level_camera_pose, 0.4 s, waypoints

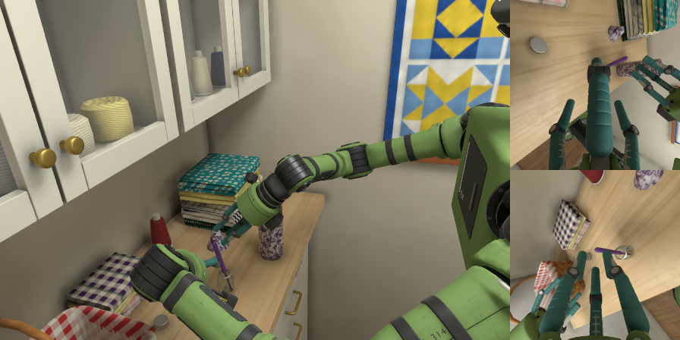R -97 470 692, -70 70 14, 54 38 75, 29. L -147 487 566, 4 68 73, 3 -73 68, 80. Camera 645, -2 41 91, 100 6 0
R476618423430570514554538575029 L463622392504568573503427568080

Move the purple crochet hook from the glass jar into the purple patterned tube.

R468625425430570514554540574029
